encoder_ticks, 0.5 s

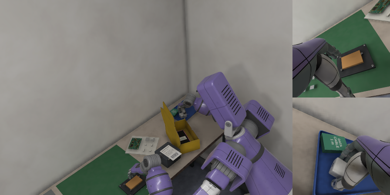R joints 72 40 -20 88 21 -88 43, 621 -383 21, 0 0 -100, 83 -56 0, 52, tips 15 13 124, 21 80 126, 4 80 125, -12 81 122. L joints 60 60 -8 124 55 -92 33, 492 310 115, 0 0 -100, -100 0 0, 96, tips 15 12 123, 21 -106 124, 4 -106 125, -13 -107 122. Torso joints 345. Base. Camera -221 1036 1291, 53 -65 -55, -82 -56 -13
2865,2501,1824,3045,2288,1046,2543,52,15,13,124,21,80,126,4,80,125,-12,81,122,2731,2729,1953,3455,2677,997,2420,96,15,12,123,21,-106,124,4,-106,125,-13,-107,122,345,0,0,2048

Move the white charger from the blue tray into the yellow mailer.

2863,2500,1824,3045,2287,1048,2543,41,15,18,124,21,75,126,4,74,125,-12,75,122,2731,2729,1953,3455,2677,997,2420,96,15,12,123,21,-106,124,4,-106,125,-13,-107,122,345,0,0,2048
